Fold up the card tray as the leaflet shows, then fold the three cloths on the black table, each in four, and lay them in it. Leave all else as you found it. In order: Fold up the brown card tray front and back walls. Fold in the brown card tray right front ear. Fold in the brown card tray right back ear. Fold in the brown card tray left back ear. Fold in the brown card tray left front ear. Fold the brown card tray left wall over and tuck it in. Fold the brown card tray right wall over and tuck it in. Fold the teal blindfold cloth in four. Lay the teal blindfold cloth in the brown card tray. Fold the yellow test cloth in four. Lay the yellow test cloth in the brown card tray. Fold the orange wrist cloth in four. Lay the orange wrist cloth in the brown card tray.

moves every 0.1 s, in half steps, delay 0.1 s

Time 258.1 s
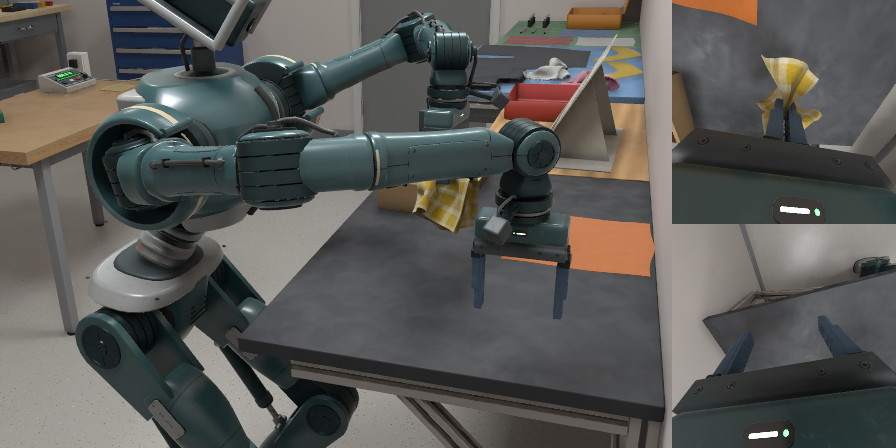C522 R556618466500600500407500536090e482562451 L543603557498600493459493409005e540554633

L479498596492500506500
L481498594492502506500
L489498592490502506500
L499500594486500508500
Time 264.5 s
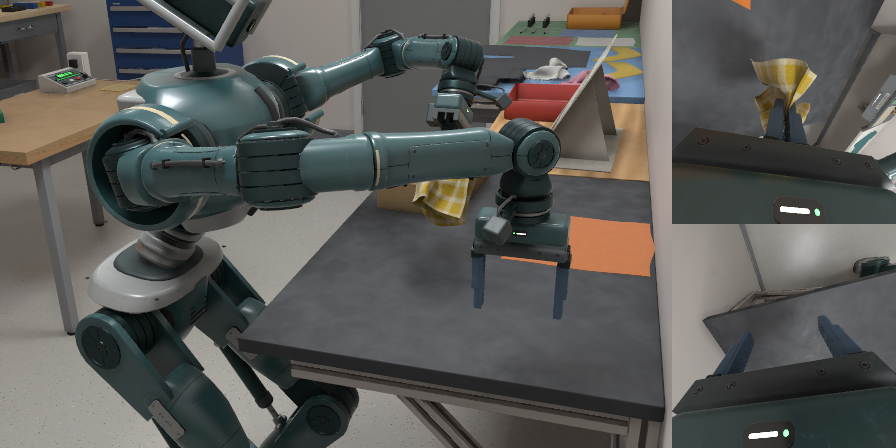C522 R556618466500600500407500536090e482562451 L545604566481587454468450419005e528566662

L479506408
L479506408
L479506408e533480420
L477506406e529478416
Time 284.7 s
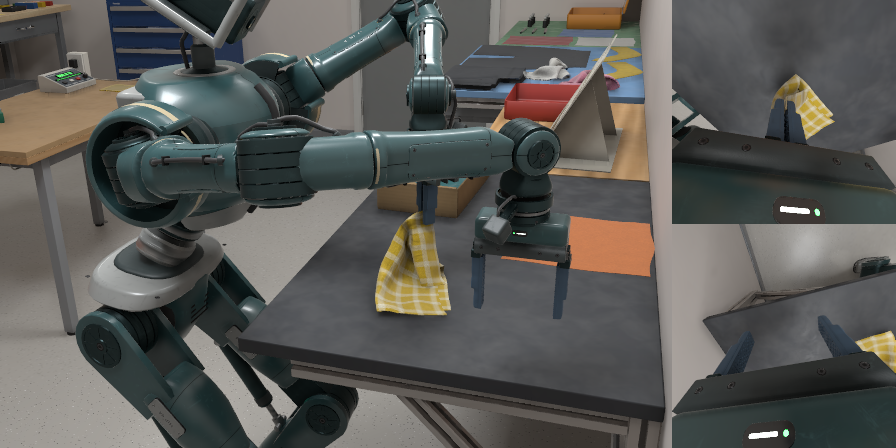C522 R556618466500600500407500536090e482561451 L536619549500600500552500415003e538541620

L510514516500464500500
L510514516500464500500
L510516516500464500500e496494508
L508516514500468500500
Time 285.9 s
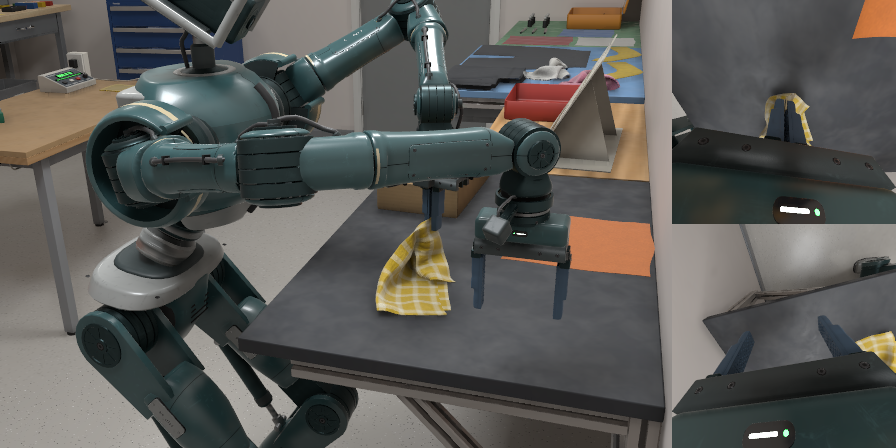C522 R555618466500600500407500537090e482561451 L539624554500600500580500441003e537541624

R476502516500536500500
R476502516500538500500
R476502516500538500500
R476504516500536500497
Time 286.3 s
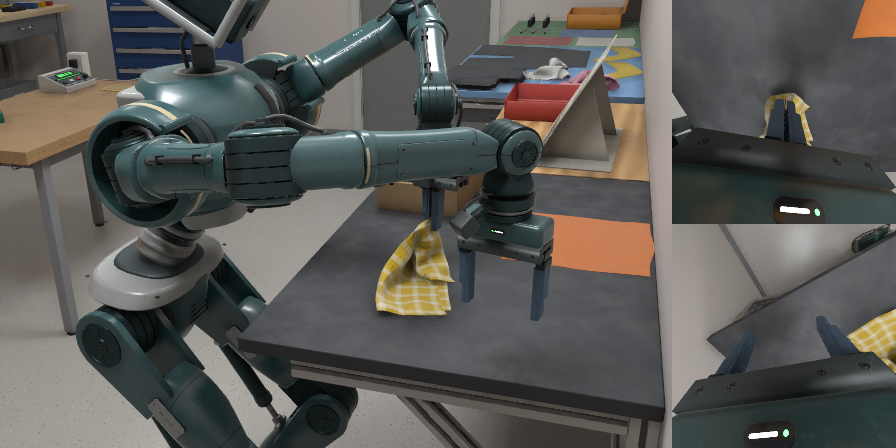C522 R550619470500600500420500561086e479560449 L539624554500600500580500440003e537541624

R476504516500536500500
R476504514500536500500
R476502516502536500500
R476502516502536502496
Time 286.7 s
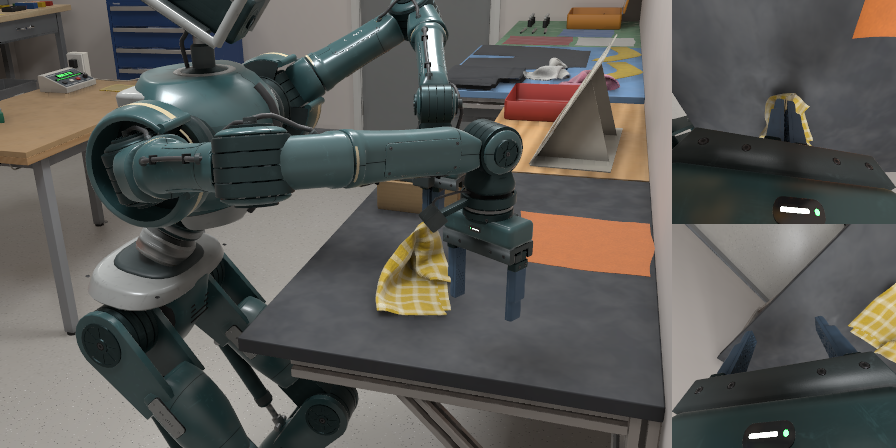C522 R545619473500600499439501579083e476559446 L539624554500600500580500440003e537541624

R476504516500536502500
R476504516500538500500
R476502516500538500500
R476502514500536500497e488488496
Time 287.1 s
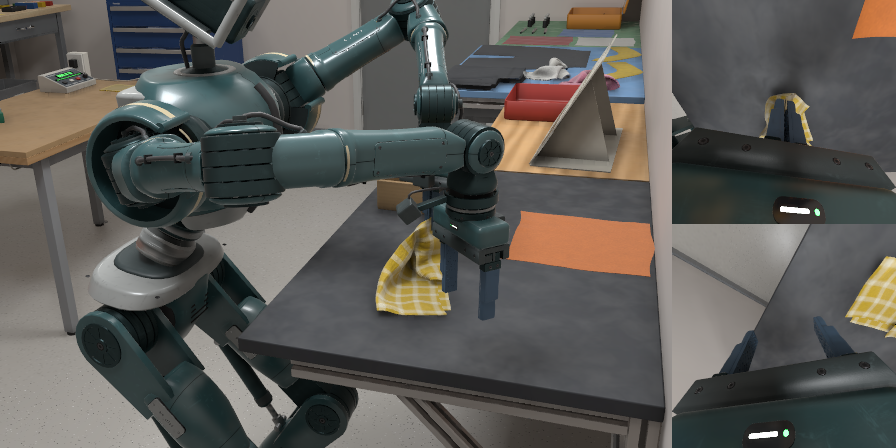C522 R540620477500600500463500593079e473558445 L539624554500600500580500440003e537541624

R476504516500536500500
R476504516500536500500
R476504516500536500500
R476502514500538500496
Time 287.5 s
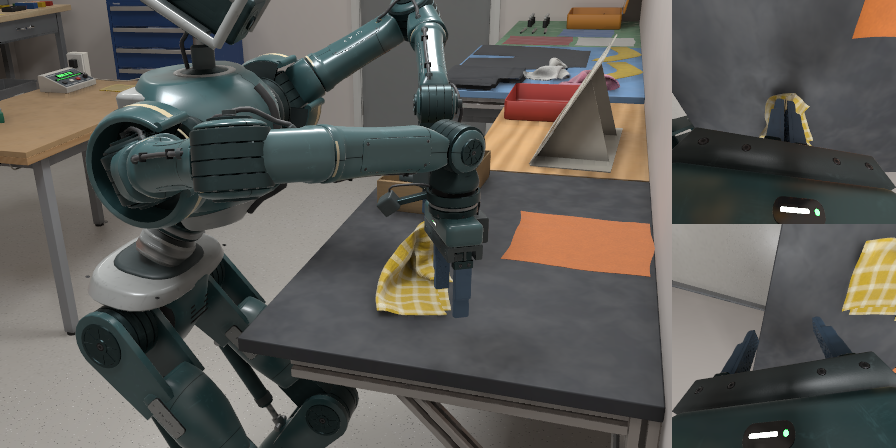C522 R535621480500600500488500599076e471556444 L539624554500600500580500440003e537541624

R478502514500536500500
R476504516500536500500
R476504516500536502500
R478502516500536502497
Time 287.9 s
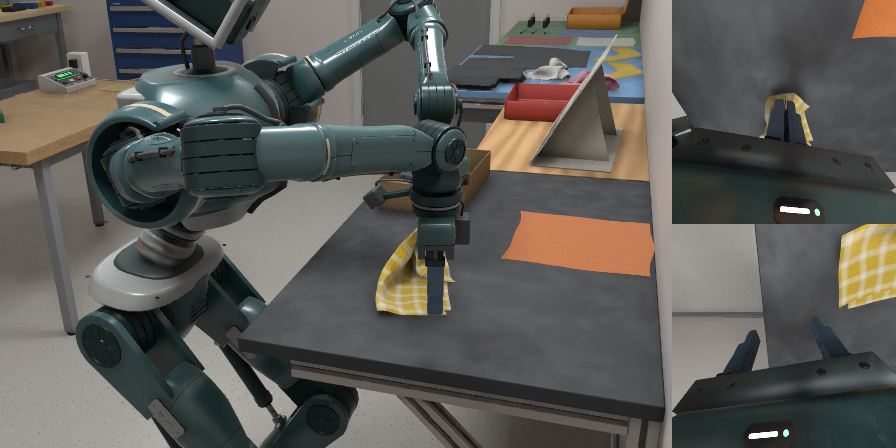C522 R530622483500600500515500599072e469555443 L539624554500600500580500440003e537541624

R482504520500538500500
R486506524500538500500
R488508528500538500500e506488508
R488508528500538500497e508486510
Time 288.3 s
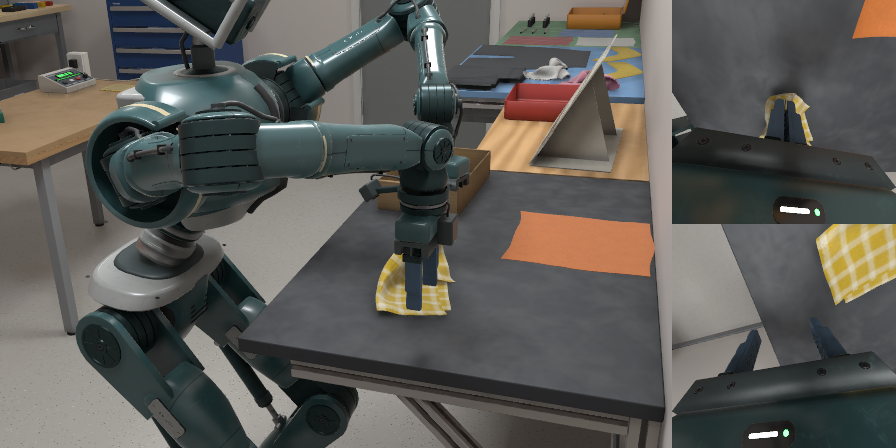C522 R527622488500600500542500591069e468554443 L539624554500600500580500440003e537541624

R488508528500538500500
R488506526500538500500
R488506526500538500500
R490506528500538500497
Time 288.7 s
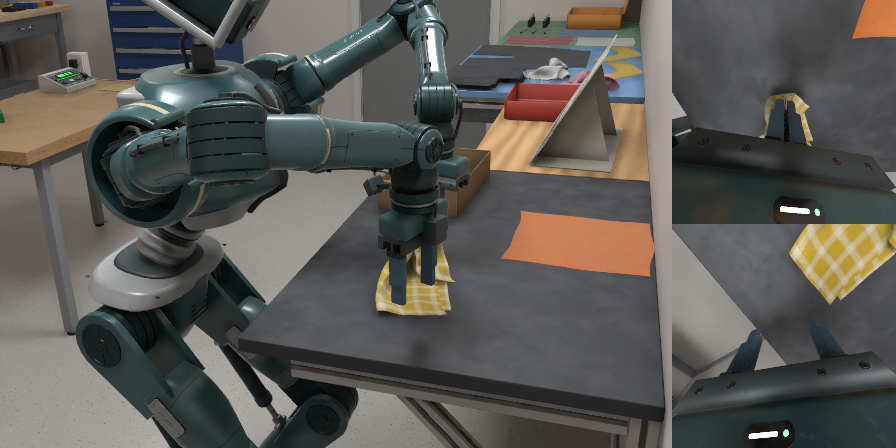C522 R524624494500600500565500576066e470552445 L539624554500600500580500440003e537541624

R490508526500536500500
R488508526500538500500
R488506526500538500500
R488506528500538500497
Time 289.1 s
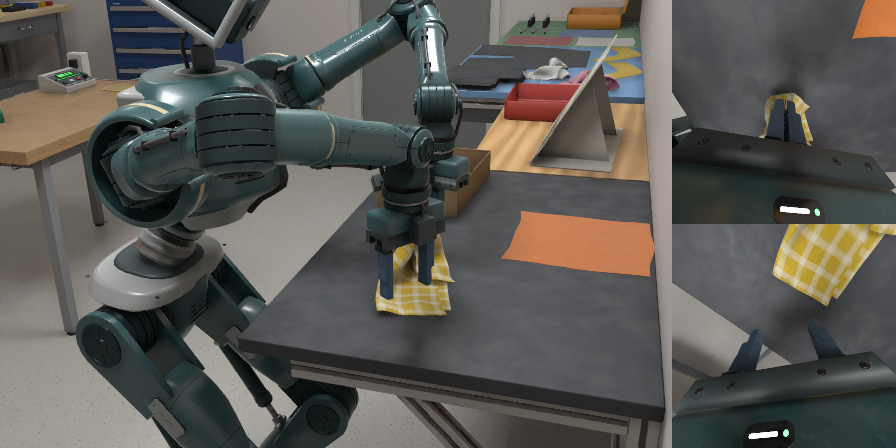C522 R522626499500600500584500555063e472551447 L539624554500600500580500440003e537541624

R488508528500538500500
R490508526500538500500
R490508526500538500500e512486516
R488506526500538500497
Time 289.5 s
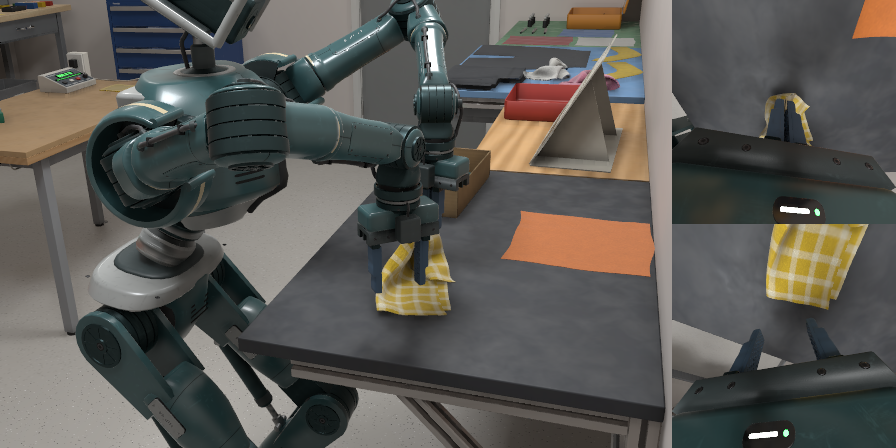C522 R520627505500600500596500530060e475549449 L539624554500600500580500440003e537541624

R488506526500538500500
R488506526500536500500
R488508528500538500500
R490508526500536500500
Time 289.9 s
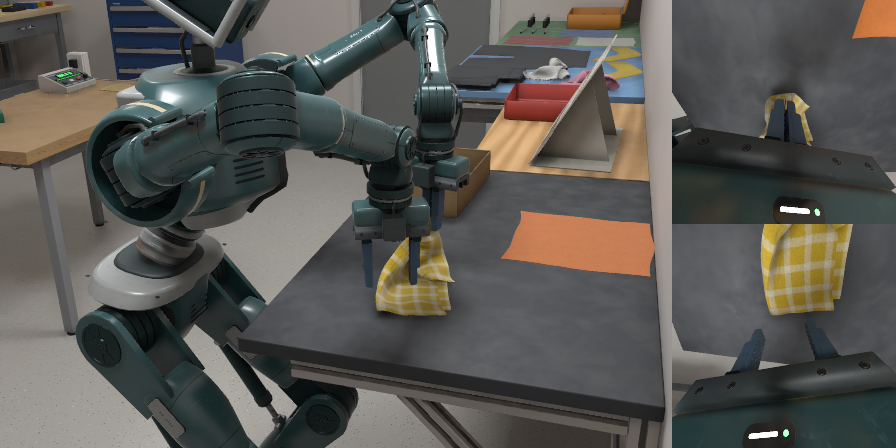C522 R517628511500600500600500503057e478547453 L539624554500600500580500440003e537541624

R494504516500522500500
R498500506502508500497
R500500500502500500497
R500500498500500500500
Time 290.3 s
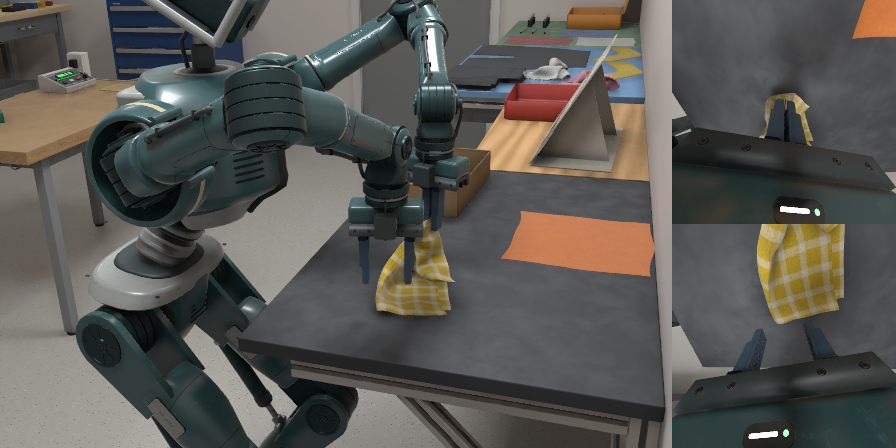C522 R516629514500600500599500489054e479546455 L539624554500600500580500440003e537541624

hold
R500500500
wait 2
R500522502500500500497
R500542502
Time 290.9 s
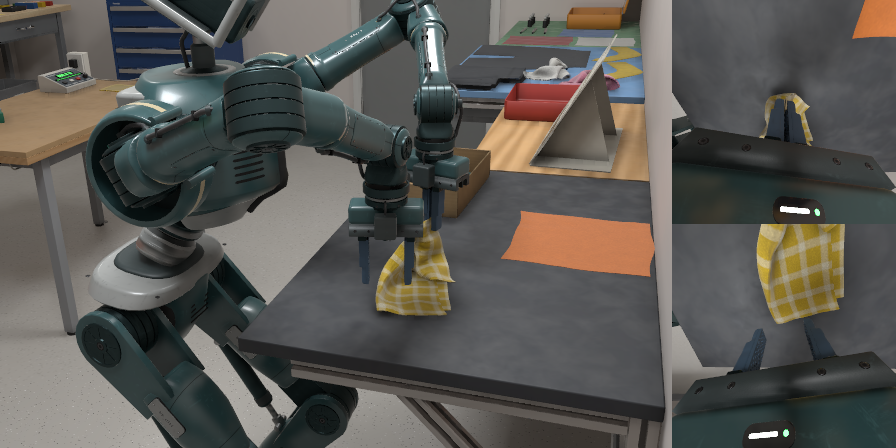C522 R516629514500600500599500489054e479546455 L539624554500600500580500440003e537541624

R498552502500500500494
R500548504
R498536502
R500522500
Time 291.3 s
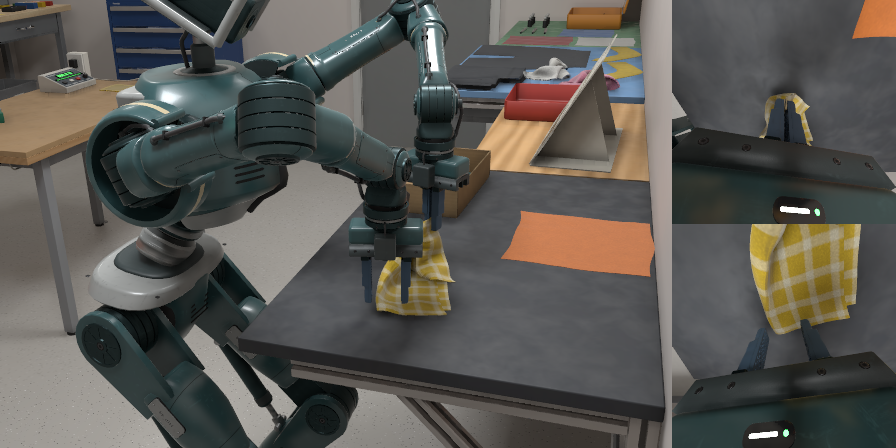C522 R516639514500600500599500489045e483550456 L539624554500600500580500440003e537541624

R500518500
R500516500
R500510500
hold
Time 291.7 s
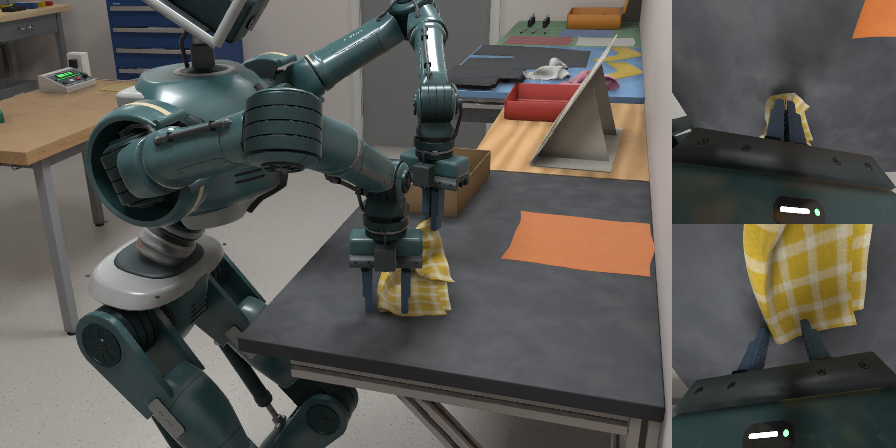C522 R516642514501600500599499489045e484552457 L539623554500600500580500440003e537541624

hold
R502508500500500502495
R506508500500500502489
R504508500
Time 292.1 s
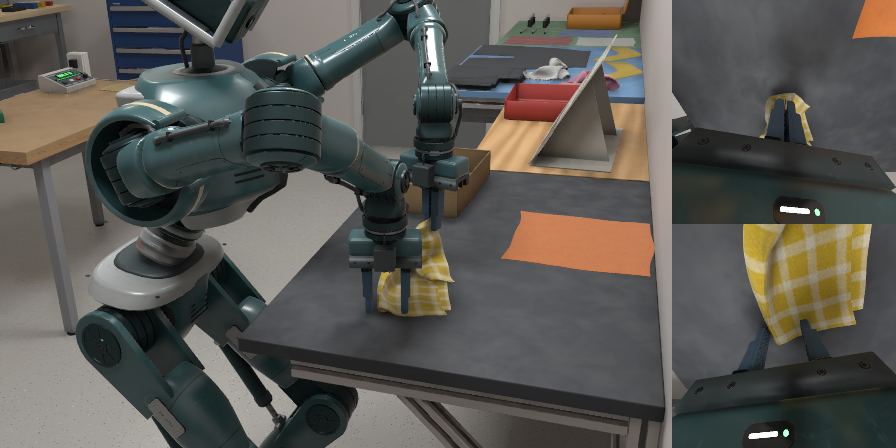C522 R517642514501600500599498488040e484552457 L539624554500600500580500440003e537541624

R502506498500498504492
R506508498
R504508498500500504494
R506508498 L500500500
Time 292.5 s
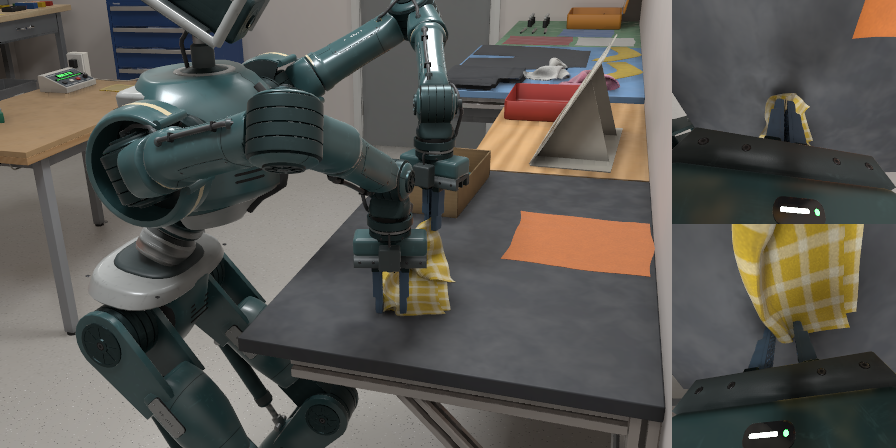C522 R518642514501600500599499489026e484553457 L539624554500600500580500440003e537541624

R504508498500500502494
R506508498
R506506498500500502494
R508506498
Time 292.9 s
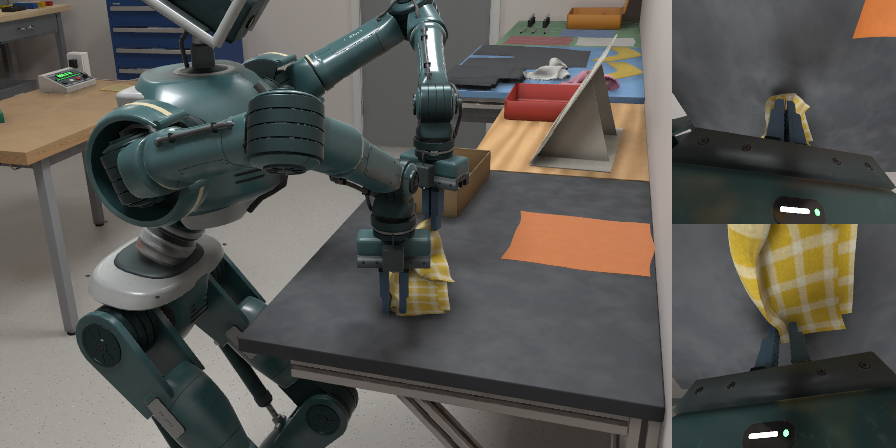C522 R519642514500600500599500489015e485553457 L539624554500600500580500440003e537541624

R508506498500500500494
R508504498500500500494
R510504498500500500495
R508504498498500502495e506496510
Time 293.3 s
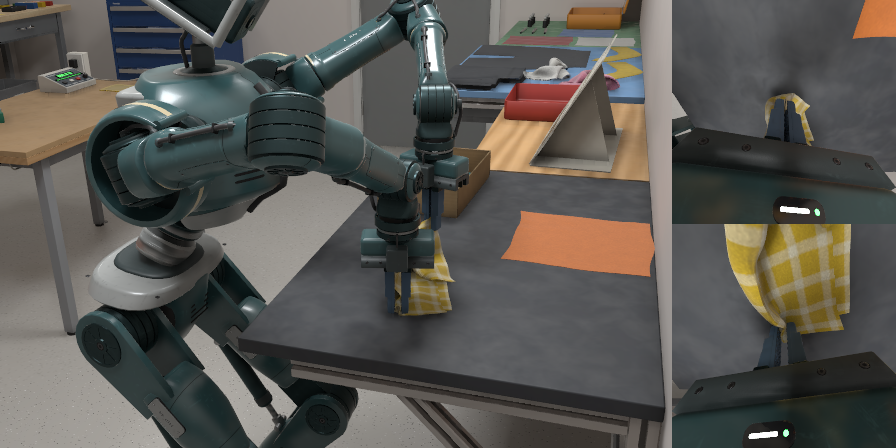C522 R521642514500600500599500489010e485554457 L539624554500600500580500440003e537541624

R502502500
R500502500500500500500
hold
hold
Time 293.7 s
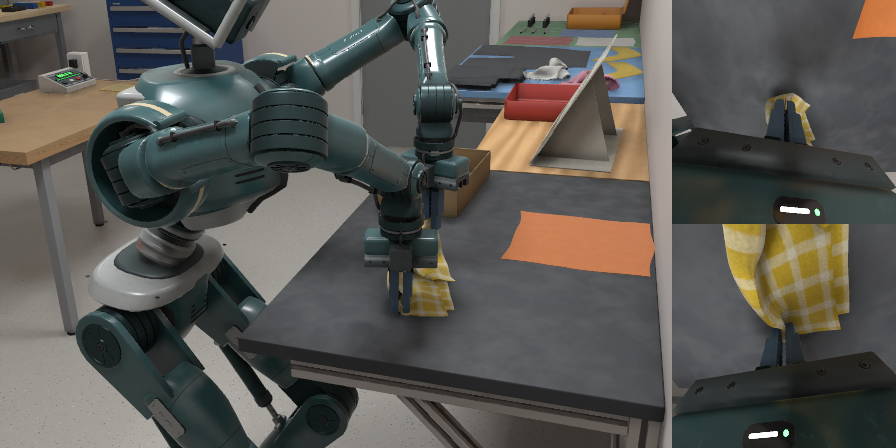C522 R522642514500600500599500489006e486553458 L539624554500600500580500440003e537541624

hold
R502484498 L498496502
R506466496 L498492502
R508450492500502500490 L502484500500498500500
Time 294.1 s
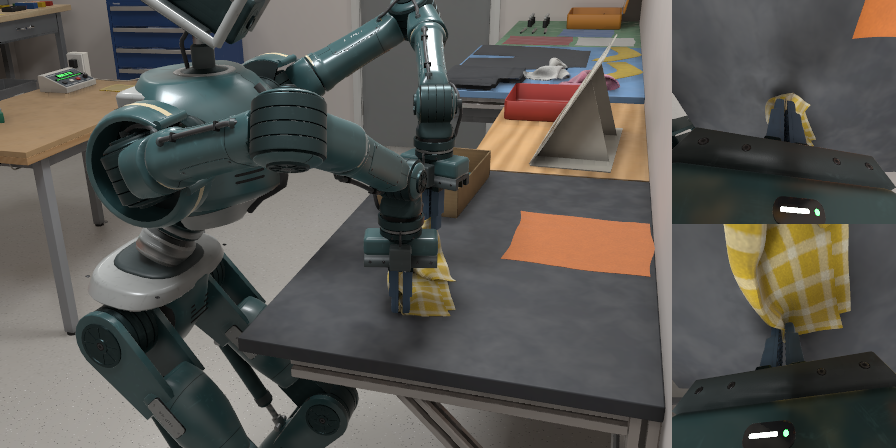C522 R522641514500600500599500489006e485552458 L539623554500600500580500440003e537541624

R510444488 L510480496
R514442482500502500500 L518476494500496500500
R518442478500504500500 L524472492502496500500
R526444470500506500500 L532470486500494500500
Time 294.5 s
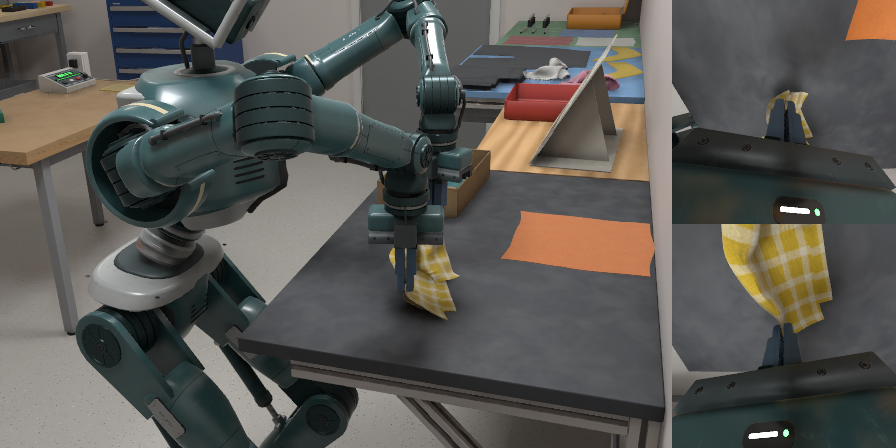C522 R524630511500600500599500488002e481548456 L540619554500600500581500442003e537540625

R534448464500508500500 L540472482500492500500
R540454458500510500500 L548476478500490500500
R544460454498512500500 L552478474500490500500
R550470450498512500500 L556482469500490498500e504500462
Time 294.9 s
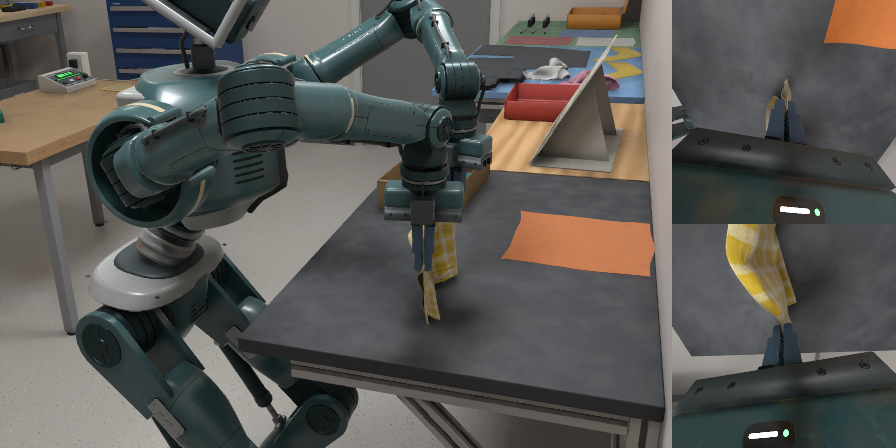C522 R531619504500600501598500482002e477545454 L549613550499600500584500447003e537539622

R552480452500512500500 L558486467500490498500
R550488454500512500500 L556490467500490500500
R548490456500512500500 L552494468500490500500
R542494460500510500500 L546498474500490500500
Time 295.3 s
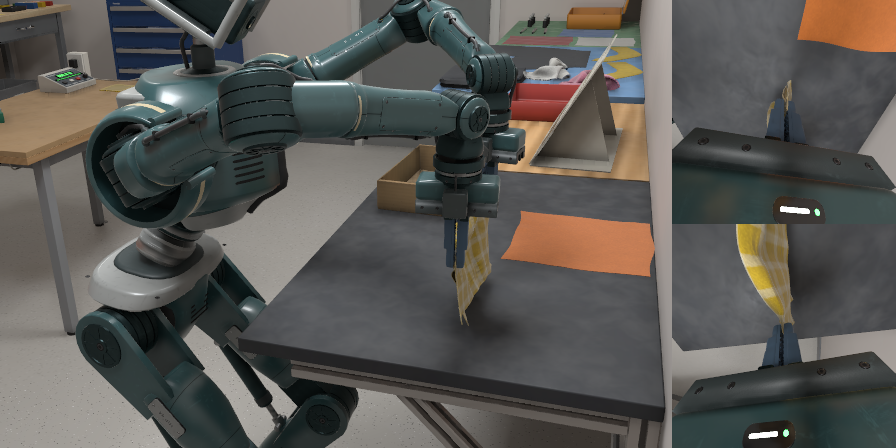C522 R541614493500600500596500473002e478546454 L560610543500600500588500453003e538541614

R536500466500508498500 L540500478500492498500
R526500476498506498500 L530502484500494498500
R516500484 L520500490
R508500492 L510500496500498500500
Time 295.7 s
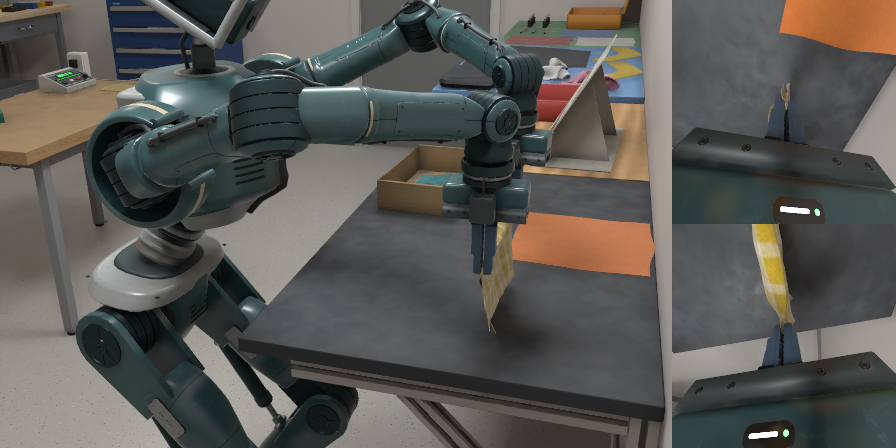C522 R549613486500600500595500468002e481548455 L569610539500600500591500458003e539544607

R502502496500502500500
hold
hold
hold
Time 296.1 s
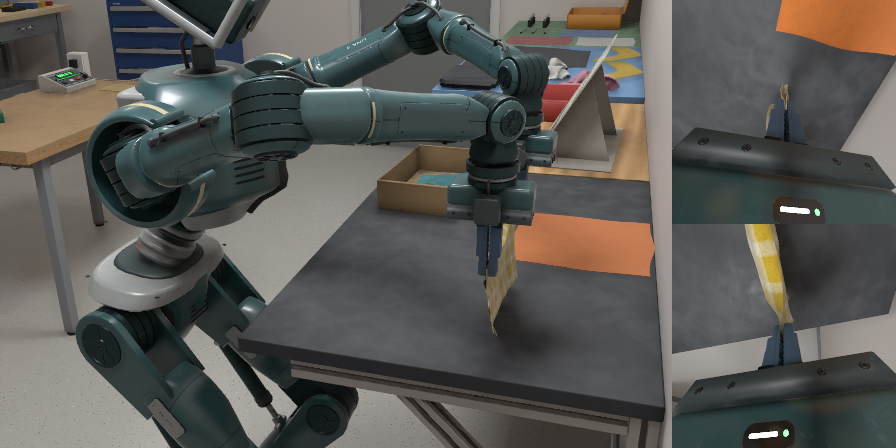C522 R549613485500600500594500467002e481549456 L570610538500600500591500459003e540544606

hold
hold
hold
hold
hold
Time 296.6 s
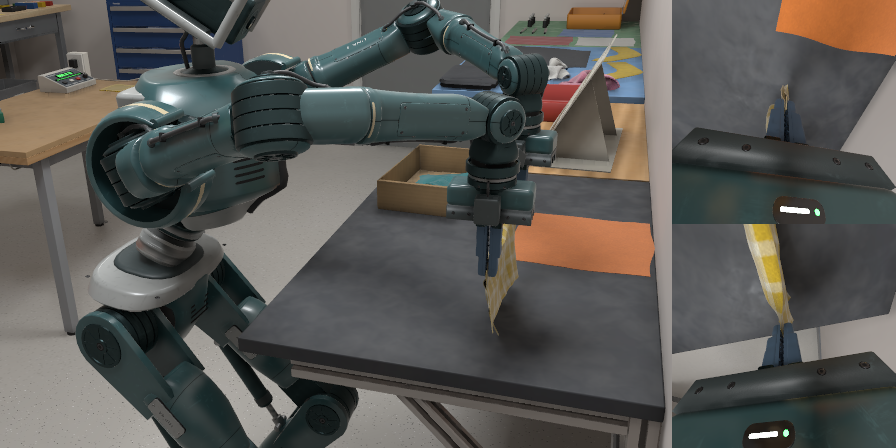C522 R549613485500600500594500467002e481549456 L570610538500600500591500459003e540544606

hold
R478484508498500502500 L478494510506500498500e492482504
R454472518496500502500 L454490520512500496500e484466510
R434472525496500500500 L434486527514500494500e480460512
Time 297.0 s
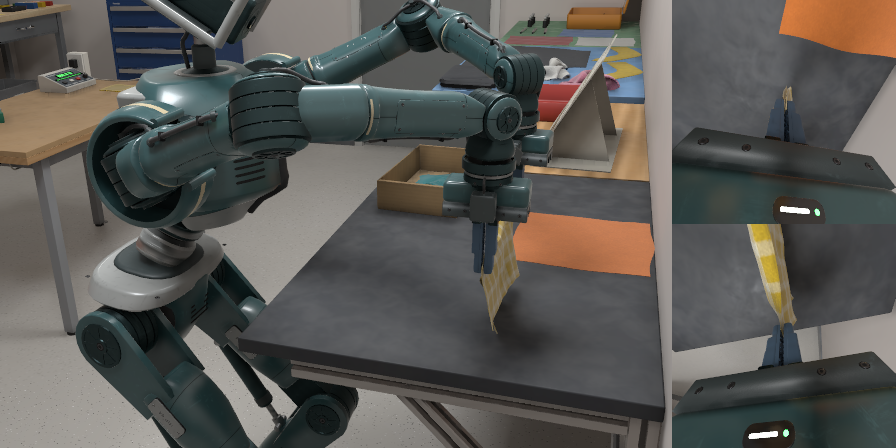C522 R547611486499600499594500467002e480548455 L567609539501600503591500459003e539543606

R424484529496500502500 L426488529516500494500e478460512
R418490531494500504500 L420492533518500494500
R416494531494500504500e464472490 L416494535518500494500
R416500531496500502500e464476490 L416498533518500494500
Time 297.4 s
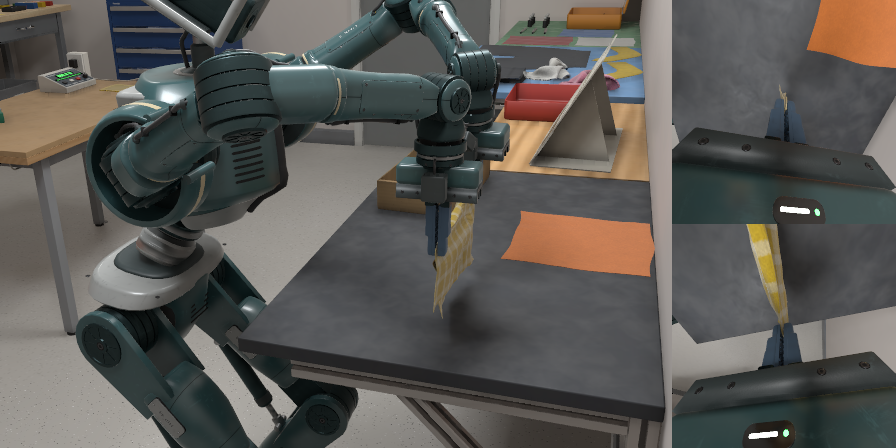C522 R531608492499600495594500467002e472541452 L551607546506599514591501459003e535535609

R420504529496500502500 L422502531516500494500
R434510523 L436510525510500496500
R452516518498500504500 L452516520506500500500
R470524512500500506500 L468524512504500504500
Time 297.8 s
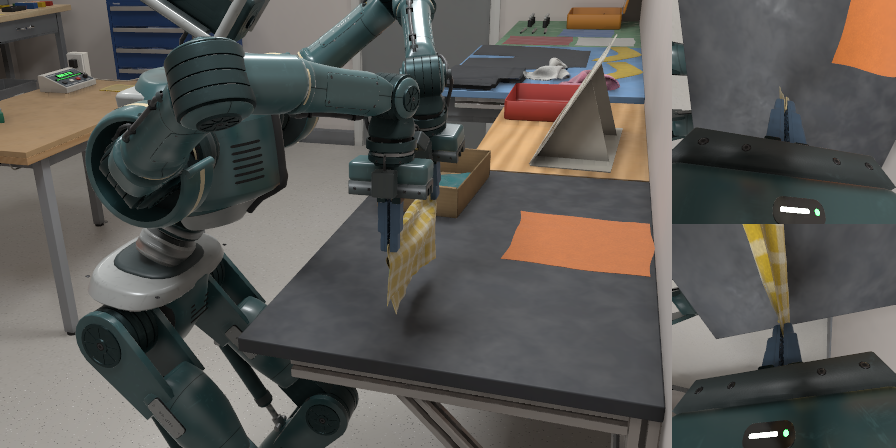C522 R515609498498600493594500467002e466537450 L536608551510597523591500459003e530529609

R484528506502500508500 L484528506504500508500
R500532498504502512500 L502532500506500512500
R514534494506502514500 L516534496506500514500e518526480
R530536488506500516500 L530536490504498516500
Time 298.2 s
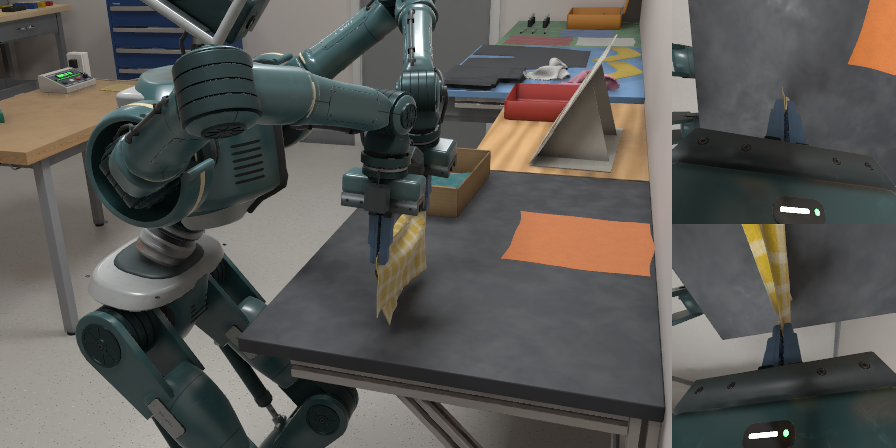C522 R513615499491599495594507467002e468540450 L534614552504596526591508459003e532531608

R540536484508500516500 L540538484502498518500
R548538482508500516500 L548540482500500520500
R554540479508500516500 L554540479500500522500
R556540479510500516500 L558540479498498522500
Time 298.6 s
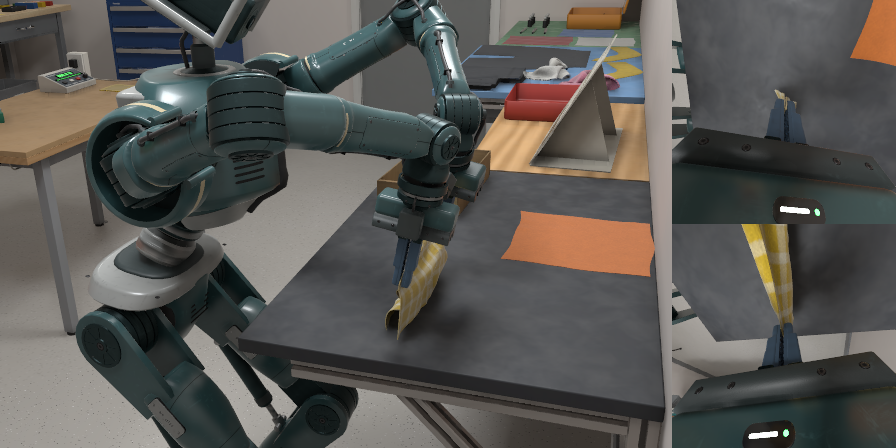C522 R522623496479598501592520468002e475547451 L542622549490596528589521460003e537540603

R560540477510502516500 L560542477494496522500
R560540477510502514500 L560540477492496520500
R558538477508500512500 L558538477492496516500
R556534479508500508500 L556536477492494514500e508554466
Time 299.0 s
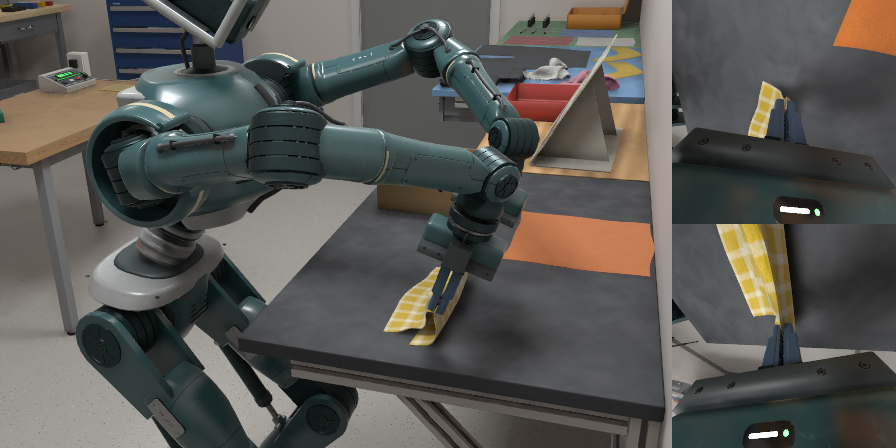C522 R534631491468594508589533469002e485557456 L555630544475594523586533461003e542554599

R554532479506502506500 L554534479492494514500
R550530482506502506500 L550530480492496512500
R546528482506502508500 L544528482494496510500
R538522486 L538522486496496506500
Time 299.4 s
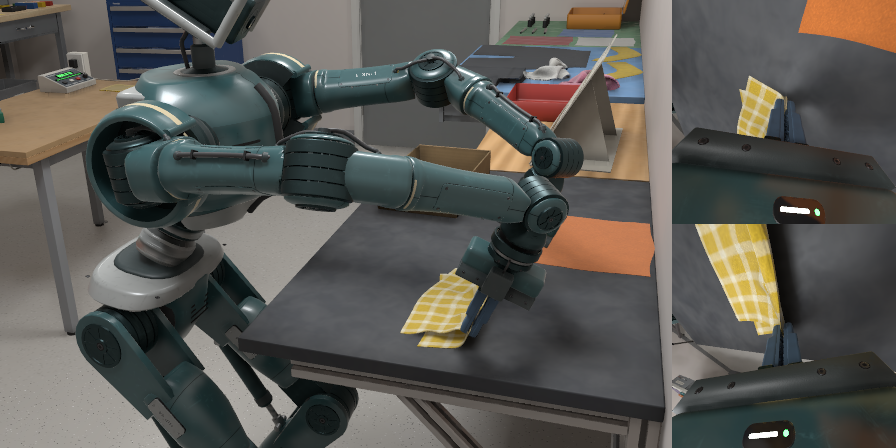C522 R545638487463592514587540470002e493567463 L566637540464592517584540462003e544566591

R530514490 L530516490496498502500
R518506494 L518508494
R506504496
L502502498500500500500
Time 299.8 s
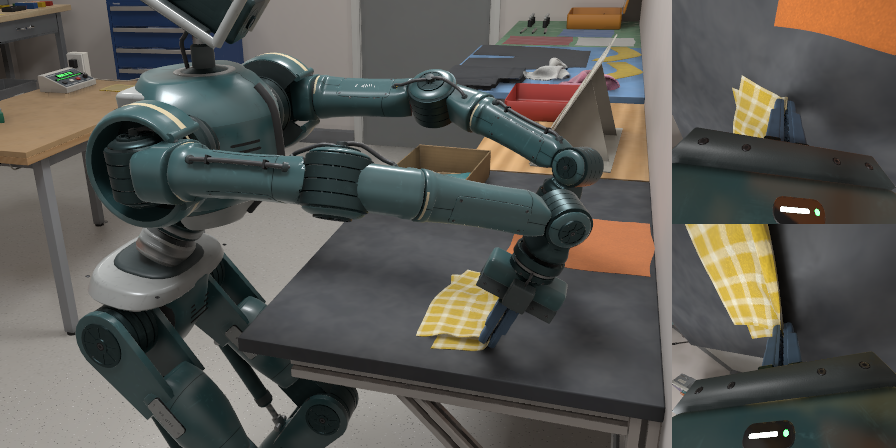C522 R550641485462591515586541470002e498574471 L571640538462591515583541462003e542574584

L500502500
hold
hold
R504498498500500496511 L504500498498500494511
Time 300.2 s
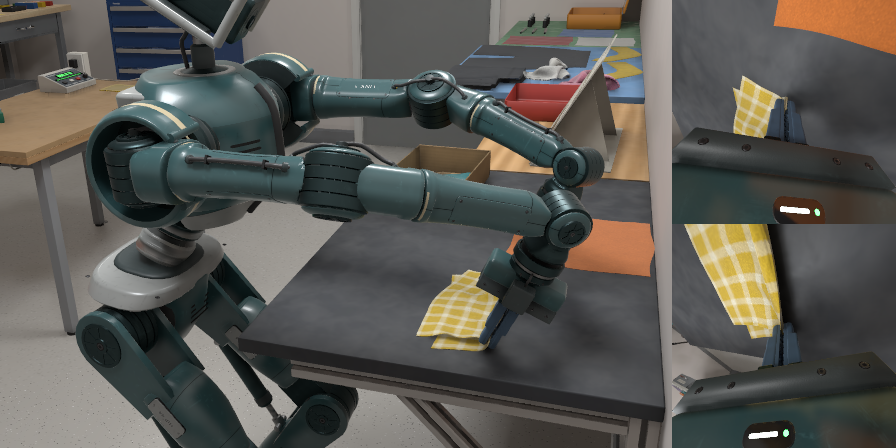C522 R550641485462591514586541470002e498574471 L571639538462591515583541462003e542574584

R508494498498500492525 L508498496496500490525
R516492498494500484500 L514494494494500484500
R522494496490500476523 L520494488492500476524
R532500492488500470500 L528498484488500470500e504462524
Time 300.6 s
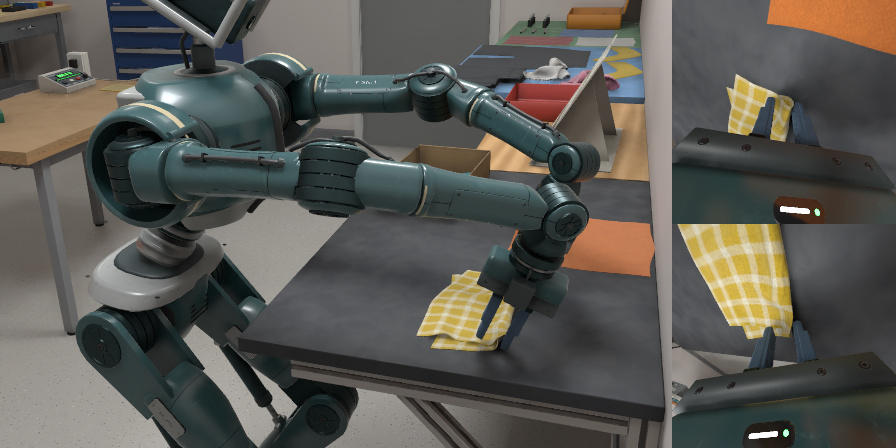C522 R552640484470595512589533469031e497571469 L573639537470595512586533461030e543571586

R538502492488500466515 L534502480488500466516
R540506492488500464500 L534506480486498464500
R534510494488500466500 L530508480486500466500
R522512496492500478500 L520510488492500478500
